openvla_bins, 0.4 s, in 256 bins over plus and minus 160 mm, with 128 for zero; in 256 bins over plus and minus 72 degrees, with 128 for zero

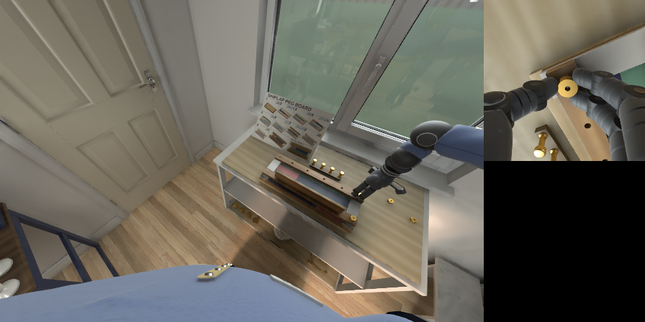R 568 157 760, 0 64 77, -91 32 -26, 14, tips 0 -18 176, 15 18 177, -15 18 178. Base. Camera 1515, -1 -65 -76

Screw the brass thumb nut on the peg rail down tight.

128 130 127 128 175 184 0 128 128 128 128 128 128 128 128 128 128 128 128
